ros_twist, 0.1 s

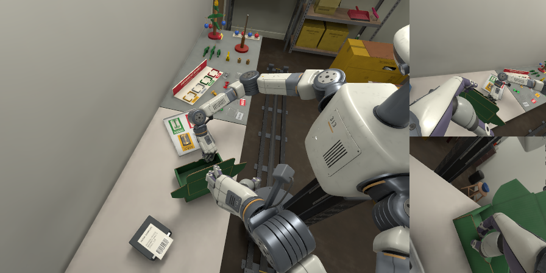R 512 -149 63, 22 26 -94, -76 65 1, 0, tips 17 41 124, 23 56 126, 7 50 124, -10 43 56, -22 42 51. L 443 109 430, -30 -66 -69, -94 32 10, 96, tips 15 12 123, 21 -106 124, 4 -106 125, -13 -107 122, -28 -104 102. Base. Camera 538 325 909, -2 -59 -81, -100 1 2

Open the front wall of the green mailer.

right_twist: {linear: {x: 0.027, y: 0.005, z: 0.001}, angular: {x: 0.02, y: 0.00, z: 0.65}}
right_gripper: {position: 0.000}
right_thumb: {thumb_x: -0.017, thumb_y: 0.000, thumb_z: 0.005}
right_index: {index_x: 0.000, index_y: 0.000, index_z: 0.000}
right_middle: {middle_x: 0.000, middle_y: 0.000, middle_z: 0.000}
right_ring: {ring_x: 0.000, ring_y: 0.000, ring_z: 0.000}
right_little: {little_x: 0.000, little_y: 0.000, little_z: 0.000}
left_twist: {linear: {x: 0.000, y: 0.000, z: 0.000}, angular: {x: 0.00, y: 0.00, z: 0.00}}
left_gripper: {position: 0.096}
left_thumb: {thumb_x: 0.000, thumb_y: 0.000, thumb_z: 0.000}
left_index: {index_x: 0.000, index_y: 0.000, index_z: 0.000}
left_middle: {middle_x: 0.000, middle_y: 0.000, middle_z: 0.000}
left_ring: {ring_x: 0.000, ring_y: 0.000, ring_z: 0.000}
left_little: {little_x: 0.000, little_y: 0.000, little_z: 0.000}
cmd_vel: {linear: {x: 0.000, y: 0.000}, angular: {z: 0.00}}
